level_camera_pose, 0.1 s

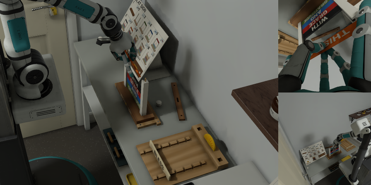R 3 1066 1342, 38 91 18, 85 -42 32, 4, tips 0 -10 146, 99 -33 140, 6 8 146, -6 8 146, -89 -29 145. Base. Camera 1360, 3 69 73, 100 -4 0
R501766586538591518585458532004t500500500i500500500m500500500r500500500l500500500 B500500500

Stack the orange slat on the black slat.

R502769588538591519585458532000t500515491i501500500m492490492r510489491
